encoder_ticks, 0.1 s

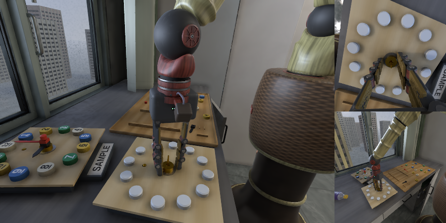R joints -54 38 32 73 0 37 110, 408 528 65, 0 0 -100, 82 57 -1, 36. Torso joints 263. Base. Camera 300 835 334, 34 -86 -39, -92 -38 5
1429,2477,2409,2881,2047,2472,3297,36,263,0,0,2048

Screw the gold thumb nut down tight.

1430,2480,2408,2878,2047,2475,3233,36,263,0,0,2048
